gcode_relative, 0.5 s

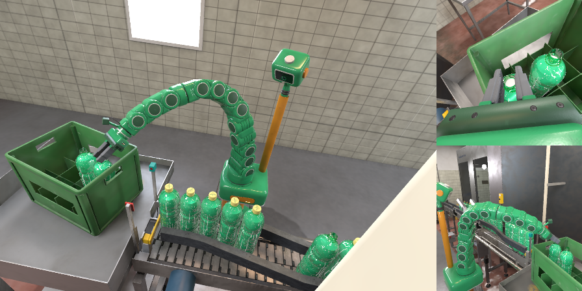R 491 -609 329, 64 -52 -57, -63 -77 0, 24. Camera 1137 -85 975, -80 -6 -60, -15 98 10

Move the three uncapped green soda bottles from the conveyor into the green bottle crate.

G91 G1 X1.2 Y-0.4 Z-2.0 A0.3 B0.3 C-0.1 S59.7
